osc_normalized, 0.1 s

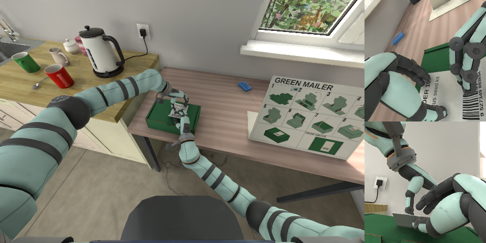R 507 30 921, 79 49 -36, 56 -36 74, 14, tips 10 26 104, 17 51 105, 3 54 104. L 574 11 910, -8 -9 -99, -39 92 -5, 45, tips 13 -10 104, 17 -68 105, 4 -67 105. Base. Head 0 48. Camera 113 0 1404, 60 0 -80, 0 -100 0

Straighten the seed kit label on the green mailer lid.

[0.000, 0.000, 0.000, 0.000, 0.000, 0.000, 0.36, 0.005, -0.007, -0.003, 0.000, 0.000, 0.000, 0.001, -0.014, 0.005, 0.000, 0.000, 0.000, 0.000, 0.000, 0.000, -0.07, 0.000, 0.000, 0.000, 0.000, 0.000, 0.000, 0.000, 0.000, 0.000, 0.000, 0.000, 0.000, 0.000, 0.000]
